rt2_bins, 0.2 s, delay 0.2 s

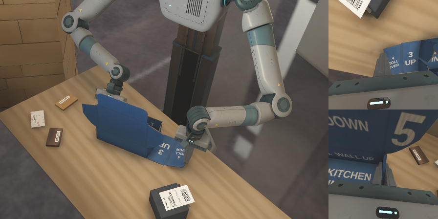R 577 -114 42, 70 10 -71, 14 -99 0, 9. L 521 281 65, 0 -2 -100, 14 -99 2, 0. Base. Camera 1376 526 1262, -63 -28 -72, -50 86 10

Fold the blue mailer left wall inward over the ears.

0 128 128 128 128 128 128 255 129 120 138 101 124 128 255 128 128 128
